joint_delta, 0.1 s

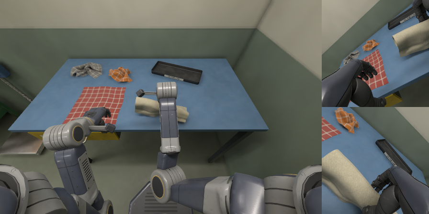R joints -64 44 50 91 -39 -80 3, 533 -4 953, 2 0 -100, 100 1 2, 39, tips 19 3 124, 23 59 127, 4 56 129, -12 47 121, -28 48 109. L joints -37 -1 52 137 8 -90 -6, 393 249 977, 17 1 -99, -98 -8 -17, 60, tips 15 -9 124, 21 -84 125, 4 -84 125, -13 -85 121, -28 -87 109. Torso joints 610. Base. Head 0 52. Camera 108 1 1464, 61 0 -79, 0 -100 0

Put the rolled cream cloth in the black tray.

R513521486493478485496485t499537495i497482493m501484492r500500499l500500500 L500499500500500501500499t500500500i500500500m500499500r500500500l500500500 B500500500
